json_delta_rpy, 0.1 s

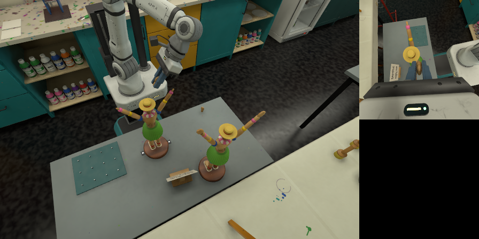R 442 17 1175, -8 -57 -82, -99 14 0, 14. Base. Camera 924 -171 1662, -49 30 -82, 51 86 1

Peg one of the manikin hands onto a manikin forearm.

{"arm": {"position": {"x": 7.7, "y": 19.4, "z": -3.2}, "rotation": {"roll": -0.8, "pitch": -0.1, "yaw": 1.2}, "grip": 0.00}}
